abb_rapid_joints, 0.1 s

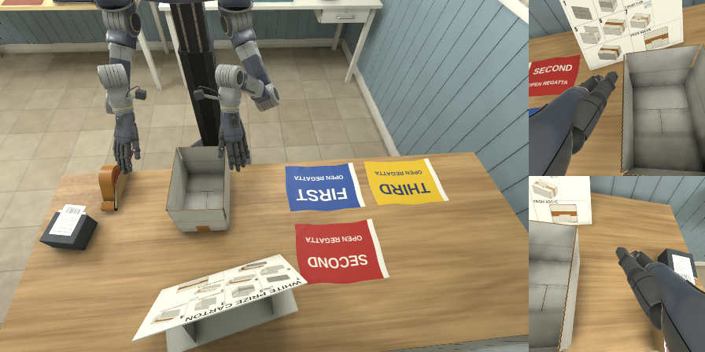R joints 13 47 -31 100 19 -109 58, 531 -103 1053, -5 36 -93, 90 -39 -20, 29, tips 56 104 74, 26 143 97, 4 153 102, -17 145 98, -40 123 85. L joints 27 50 -40 101 29 -106 59, 531 148 1051, -5 -36 -93, -90 -39 20, 29, tips 56 -104 74, 27 -143 97, 4 -153 102, -18 -145 97, -40 -123 85. Torso joints 630. Base. Camera 1102 243 1745, -54 6 -84, 5 100 3
T_ROB_R: MoveAbsJ [13.1,47.1,-31.2,99.9,18.7,-109.4,58.1], vmax, fine, tool0;
T_ROB_R: g_MoveTo 29.2;
T_ROB_R: Set_thumb [55.9,104.1,74.0];
T_ROB_R: Set_index [26.4,143.2,96.7];
T_ROB_R: Set_middle [4.2,153.5,102.3];
T_ROB_R: Set_ring [-17.5,144.7,97.6];
T_ROB_R: Set_little [-39.7,122.5,84.7];
T_ROB_L: MoveAbsJ [26.9,49.7,-40.2,100.9,28.7,-106.4,58.6], vmax, fine, tool0;
T_ROB_L: g_MoveTo 29.3;
T_ROB_L: Set_thumb [55.7,-103.9,74.5];
T_ROB_L: Set_index [26.7,-143.1,97.1];
T_ROB_L: Set_middle [4.2,-153.2,102.2];
T_ROB_L: Set_ring [-18.0,-144.6,97.5];
T_ROB_L: Set_little [-40.1,-123.1,85.3];
Set_torso [629.8];
Set_base [0.0,0.0,0.0];

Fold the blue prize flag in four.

T_ROB_R: MoveAbsJ [16.1,44.9,-34.7,104.4,16.6,-107.5,51.5], vmax, fine, tool0;
T_ROB_R: Set_thumb [55.2,104.0,73.6];
T_ROB_R: Set_index [26.3,142.8,97.0];
T_ROB_R: Set_middle [4.7,152.7,102.8];
T_ROB_R: Set_ring [-17.4,144.9,97.5];
T_ROB_L: MoveAbsJ [28.9,48.1,-43.9,105.2,26.0,-104.3,53.4], vmax, fine, tool0;
T_ROB_L: g_MoveTo 29.4;
T_ROB_L: Set_thumb [56.0,-104.1,74.7];
T_ROB_L: Set_index [26.6,-143.3,96.9];
T_ROB_L: Set_middle [4.1,-152.9,102.5];
T_ROB_L: Set_ring [-18.1,-144.6,97.5];
T_ROB_L: Set_little [-40.0,-122.4,85.4];
Set_base [0.1,0.0,0.0];
